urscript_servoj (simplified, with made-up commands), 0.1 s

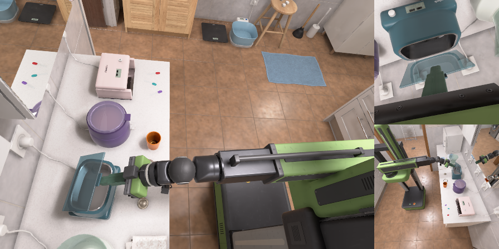R joints -95 128 -9 -31 16, -2 866 185, 1 86 -51, -99 6 9, 0. Torso joints 674. Camera -178 731 901, 47 -16 -87, -4 -99 16
servoj([-1.6536, 0.128, -0.1580, -0.5383, 0.2833])
rq_move(255)
set_torso([0.674])

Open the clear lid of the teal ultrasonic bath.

servoj([-1.6432, 0.158, -0.2176, -0.3843, 0.3054])
